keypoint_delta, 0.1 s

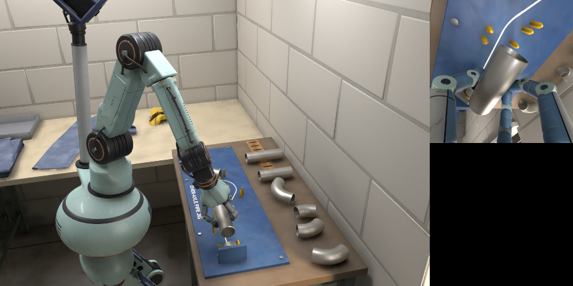R 6 778 978, 34 94 6, 92 -34 18, 33, tips 0 -38 147, 8 16 140, -8 16 140. Base. Camera 861, -2 46 89, 100 4 0

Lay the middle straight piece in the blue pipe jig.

R507503500503498499477511495t500532488i490483491m510484491
